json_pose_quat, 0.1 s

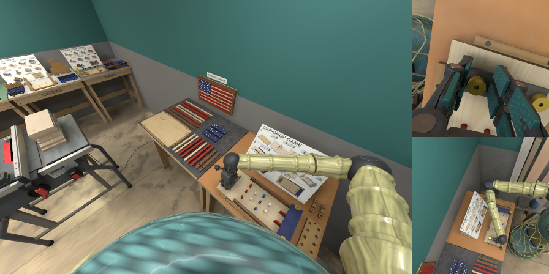R 519 -52 897, 0 0 -100, 83 -56 -1, 33. Base. Camera 130 12 1686, 69 11 -72, 16 -99 0
{"arm": {"position": [0.519, -0.052, 0.897], "rotation": [0.003, -0.884, -0.468, 0.001], "gripper": 0.033}, "base": [0.000, 0.000, 0.000]}

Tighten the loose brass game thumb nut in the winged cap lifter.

{"arm": {"position": [0.519, -0.051, 0.897], "rotation": [0.001, -0.884, -0.467, 0.000], "gripper": 0.039}}
